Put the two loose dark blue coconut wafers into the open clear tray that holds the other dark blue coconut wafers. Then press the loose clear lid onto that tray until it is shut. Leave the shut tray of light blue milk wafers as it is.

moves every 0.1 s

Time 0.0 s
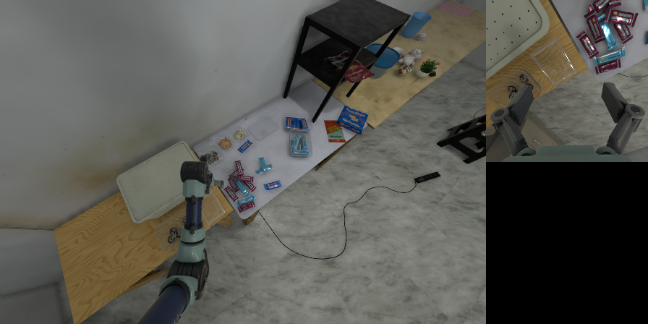C565 R464676300500600508599499510096e462642222

R500500500500500500476
R500500499500494499500
R499500498500485498500
R498501496500472496500
R498502494500459493500
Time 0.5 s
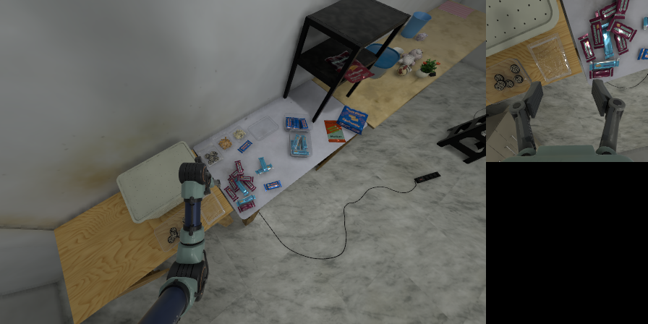C565 R464677299502600509592495539072e462642221

R498502493500450492500
R497501493500447492500
R498501493500448492500
R498501493500447491500
R497501493499447491500
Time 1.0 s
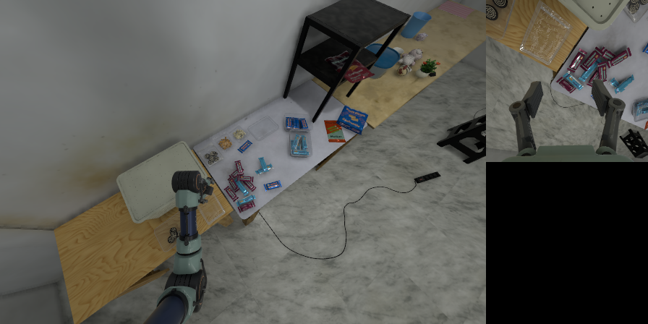C565 R462677295507599514519485597072e461643215

R497501492497447490500
R497502491496448489500
R497502491496448488500
R497502492496447488500
R497502492496447488500
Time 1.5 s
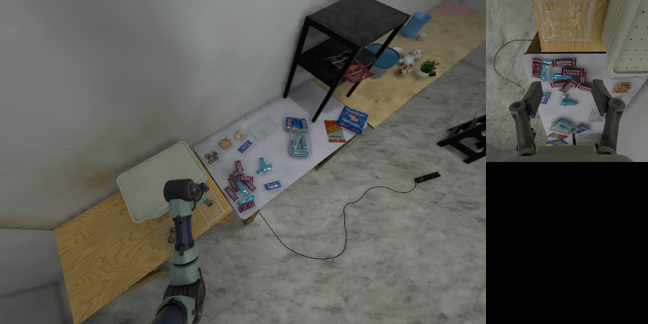C565 R461678291513598517429497570072e461643208

R497501492495448488500
R497501492494447488500
R498502493493448487500
R498502492493448486500
R497501492493448485500
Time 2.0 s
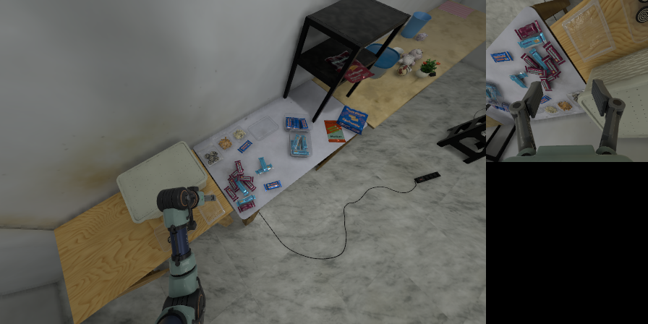C565 R459679286518596521404522482072e462643202

R497502492492449485500
R497502492492449485500
R497502491492448485500
R497501491491449485500
R497501492489450483500
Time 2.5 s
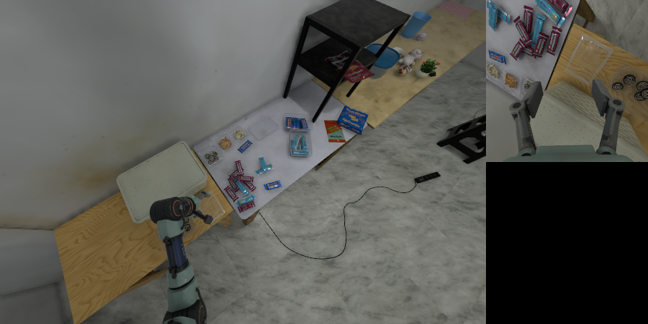C565 R458680282523594526467533412072e464643195

R497501493488450482500
R498502493488450482500
R498501493489452483500
R497501493489452483500
R498501494490459486500
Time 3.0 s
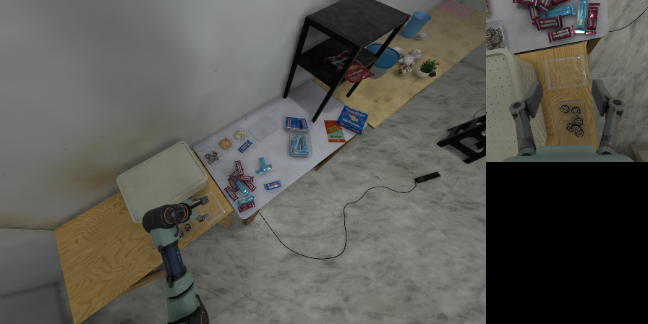C565 R456680278528591530557509418072e466642191

R499501496493470489500
R499500498496482494500
hold
R500500500
R500500500500500500500
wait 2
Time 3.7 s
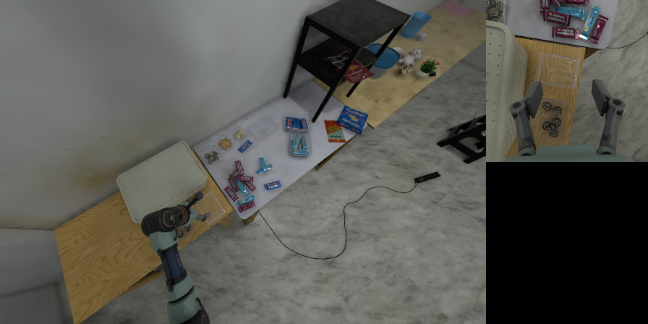C565 R456680277528591531574500433072e468642189

B502501500
B507505500
B515509500
B522514500
B529519500
